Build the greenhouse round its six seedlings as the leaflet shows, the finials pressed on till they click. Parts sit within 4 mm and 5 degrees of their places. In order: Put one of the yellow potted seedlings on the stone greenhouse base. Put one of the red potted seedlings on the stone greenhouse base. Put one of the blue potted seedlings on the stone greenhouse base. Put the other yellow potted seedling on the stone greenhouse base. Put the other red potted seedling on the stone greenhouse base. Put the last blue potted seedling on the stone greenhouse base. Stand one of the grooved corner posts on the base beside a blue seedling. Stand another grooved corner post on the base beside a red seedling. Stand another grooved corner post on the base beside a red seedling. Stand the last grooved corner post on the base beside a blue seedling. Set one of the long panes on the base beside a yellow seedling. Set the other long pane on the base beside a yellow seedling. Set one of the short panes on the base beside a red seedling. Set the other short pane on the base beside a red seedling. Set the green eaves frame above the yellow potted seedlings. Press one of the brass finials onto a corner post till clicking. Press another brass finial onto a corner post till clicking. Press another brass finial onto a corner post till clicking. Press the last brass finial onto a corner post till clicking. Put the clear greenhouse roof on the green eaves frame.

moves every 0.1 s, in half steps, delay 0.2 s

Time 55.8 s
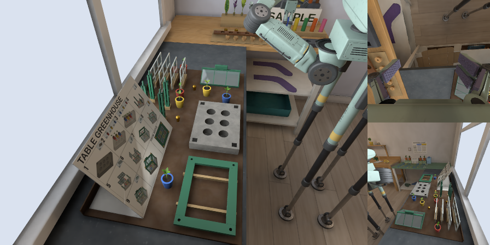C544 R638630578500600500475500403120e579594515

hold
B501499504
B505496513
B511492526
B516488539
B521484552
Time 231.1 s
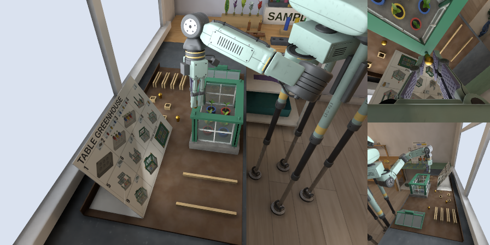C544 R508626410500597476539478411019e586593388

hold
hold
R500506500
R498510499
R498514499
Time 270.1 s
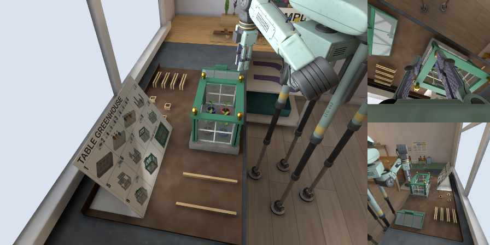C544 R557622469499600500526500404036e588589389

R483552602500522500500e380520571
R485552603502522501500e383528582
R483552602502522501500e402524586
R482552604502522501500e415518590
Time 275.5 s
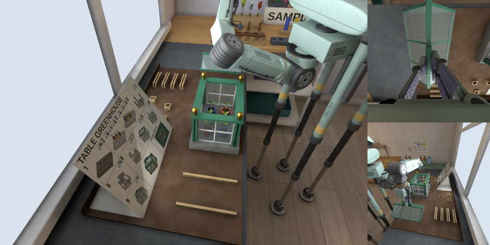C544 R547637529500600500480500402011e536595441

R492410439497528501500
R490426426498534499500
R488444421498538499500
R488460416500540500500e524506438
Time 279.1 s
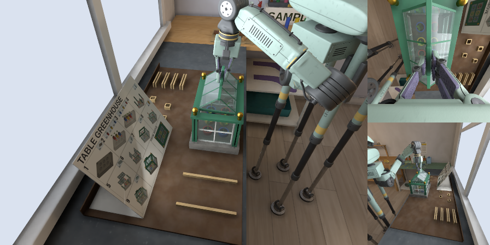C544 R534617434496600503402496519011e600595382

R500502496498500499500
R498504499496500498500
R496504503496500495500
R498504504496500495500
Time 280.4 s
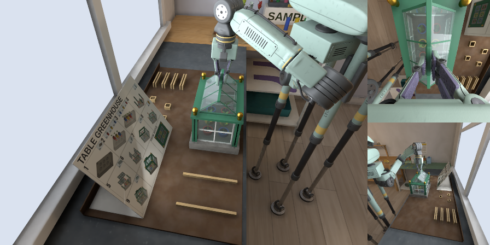C544 R533620434500600500402500519011e598595383

R500502500500500500540
R500500500499500502540
R500500500500500500540
R500500500500500500540
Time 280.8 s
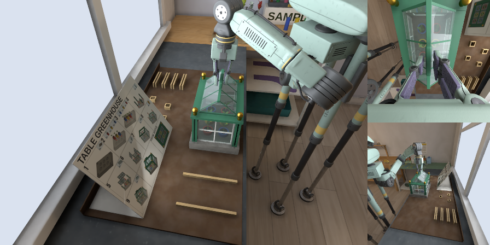C544 R533620434501600500402501519021e598595383

R500500500500500500540
R500500500500500500539
hold
hold
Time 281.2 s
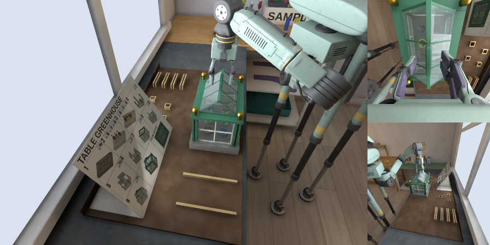C544 R533620434500600500402500519060e598595383

hold
hold
R502498505
R504498514
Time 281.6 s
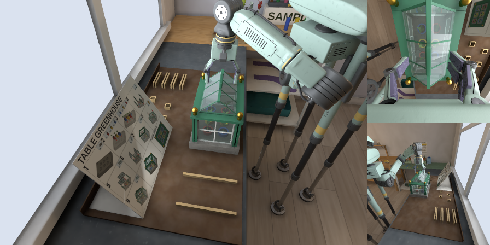C544 R533620434500600500402500519090e598595383

R510494533
R514490553e492474514
R519486574e486464522
R525484593e479458530
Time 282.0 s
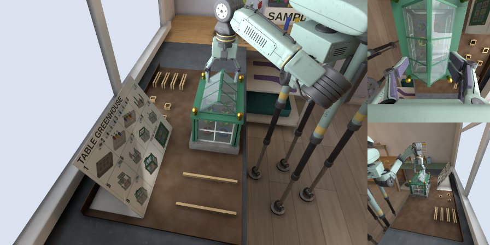C544 R534619437500600500402500519090e597594383

R527480601e468458535
R529480606e444472536
R529480606e425488537
R531482607e407502543
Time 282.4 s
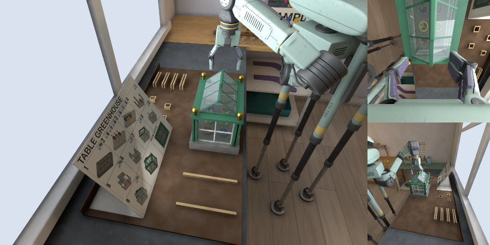C544 R539616456500600499402500519090e592585390

R527482598e413500548
R522484582e426498549
R517488561e444500540
R511492542
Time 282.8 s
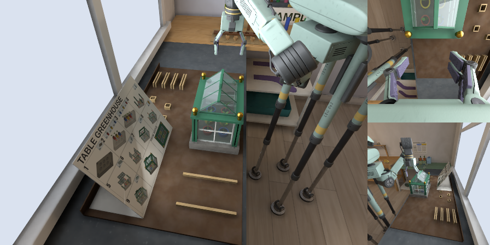C544 R545612478500600499402500519090e575583399

R506496522
R502498508
hold
hold
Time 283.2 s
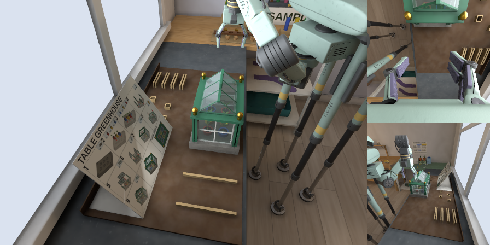C544 R548610487500600499402500519090e568582406

hold
hold
hold
hold
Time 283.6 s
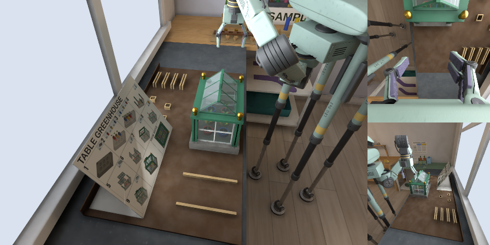C544 R548610487500600499402500519090e567582406

hold
hold
hold
hold
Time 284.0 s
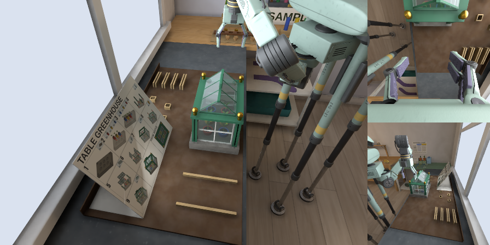C544 R548610487500600500402500519090e567582406

hold
hold
hold
hold
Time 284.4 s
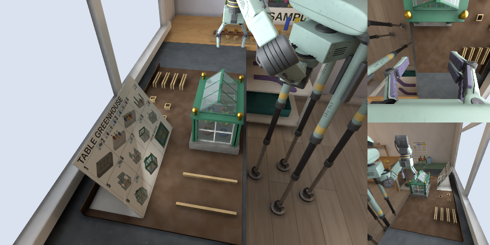C544 R548610487500600500402500519090e567582406

done
